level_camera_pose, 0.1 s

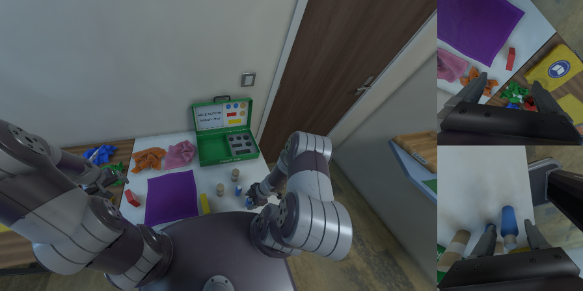R 160 771 245, -30 95 -2, 5 -1 -100, 60. L -446 595 245, -11 98 14, -79 0 -61, 94. Base. Head -9 52. Camera 839, 0 78 62, 100 0 0
R540693311470595498505499400060 L389649311489598514421500439094 B500500500 E500500

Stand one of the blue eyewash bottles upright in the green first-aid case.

R540693311470595498505499400057
